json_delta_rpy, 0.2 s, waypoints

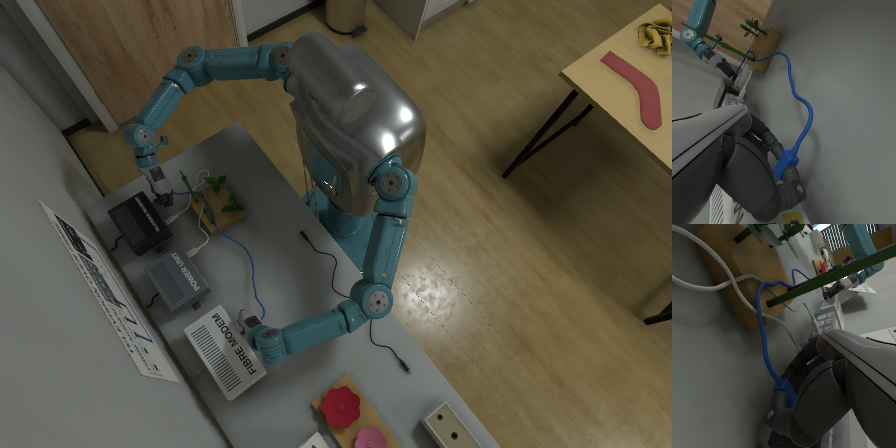R 603 -233 839, 38 5 -92, -7 100 3, 4, tips 18 33 107, 18 59 108, 7 45 62. L 608 264 839, 30 -4 -95, 14 99 1, 4, tips 20 -32 107, 18 -58 108, 6 -45 62. Base. Camera 595 538 2182, -27 -27 -93, -79 61 6

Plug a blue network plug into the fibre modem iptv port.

{"right": {"position": {"x": 7.3, "y": -1.5, "z": -0.5}, "rotation": {"roll": 0.0, "pitch": 0.0, "yaw": 1.9}, "grip": 0.00, "thumb": {"thumb_x": 2.0, "thumb_y": 22.5, "thumb_z": -14.1}, "index": {"index_x": 5.2, "index_y": -22.0, "index_z": -16.0}, "middle": {"middle_x": 0.0, "middle_y": 0.0, "middle_z": 0.1}}, "left": {"position": {"x": 7.2, "y": 0.9, "z": 0.6}, "rotation": {"roll": 0.7, "pitch": 0.2, "yaw": -1.8}, "grip": 0.00, "thumb": {"thumb_x": 1.0, "thumb_y": -23.9, "thumb_z": -16.0}, "index": {"index_x": 5.0, "index_y": 21.6, "index_z": -16.0}, "middle": {"middle_x": 0.0, "middle_y": 0.3, "middle_z": 0.6}}, "base": {"forward": -0.2, "left": 0.2, "turn_left": 0.0}}
